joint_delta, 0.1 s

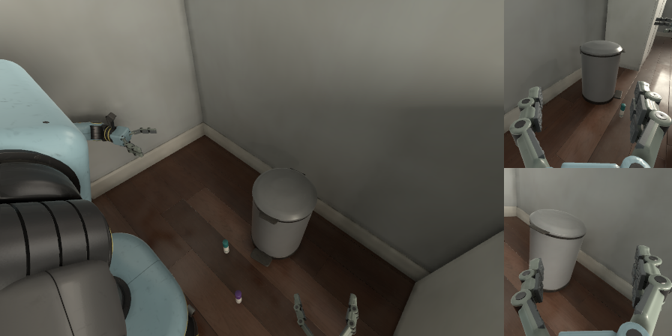R joints -19 60 83 11 55 -164, 430 -473 463, 83 55 -8, 55 -77 34, 104. L joints -1 46 83 -32 64 -121, 444 344 446, 54 -84 -8, -84 -54 -4, 104. Torso joints 65. Camera 190 -443 1079, 51 45 -73, 68 -73 2

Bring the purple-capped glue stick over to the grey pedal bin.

R491519514538506471500 L498514517523491486500 T477
